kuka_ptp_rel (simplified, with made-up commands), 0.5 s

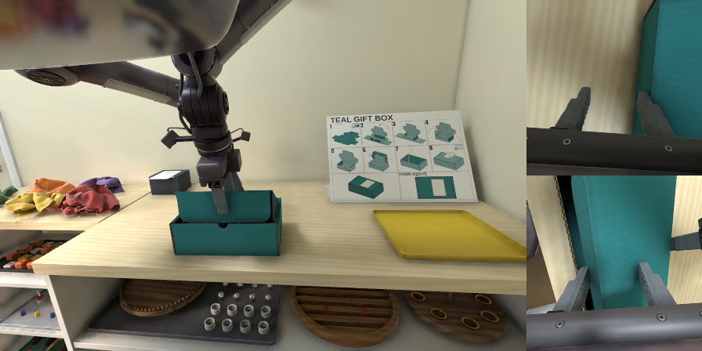R joints 97 5 -124 104 -58 -20 95, 435 3 119, 33 1 -94, 94 4 33, 57. L joints 69 12 -87 49 -63 1 36, 583 13 72, 2 -34 -94, -100 -3 0, 55. Torso joints 885. Base. Camera -59 -157 304, 95 14 -26, 13 -99 -5

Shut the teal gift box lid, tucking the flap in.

R: PTP_REL {A1 -1.72, A2 -0.73, A3 -1.02, A4 -0.30, A5 0.73, A6 -1.75, A7 0.44}
R: GRIP(55.5)
L: PTP_REL {A1 -0.11, A2 -0.05, A3 -0.06, A4 -0.10, A5 0.14, A6 -0.01, A7 -0.07}
L: GRIP(55.4)
SET_torso({t1 1.4})
